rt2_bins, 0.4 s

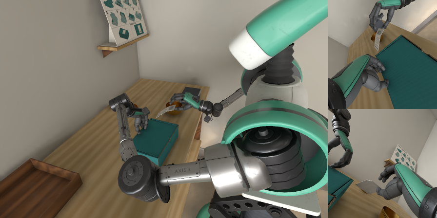R 450 -237 132, 87 7 -50, 49 4 87, 22, tips 15 27 124, 24 65 126, 7 65 125, -10 40 66, -21 39 60. L 528 -35 90, 0 0 -100, 0 100 0, 30, tips 15 -25 124, 21 -69 125, 4 -70 125, -12 -72 122, -27 -75 109. Base. Camera 129 546 628, 37 -77 -52, -90 -43 -1

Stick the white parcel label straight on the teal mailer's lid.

0 144 168 156 111 126 106 198 129 129 127 128 128 128 128 128 128 128 128 128 128 128 128 145 154 165 128 128 131 161 128 129 128 128 127 128 128 126 128 128 128 128 128 128 128 128 128 128
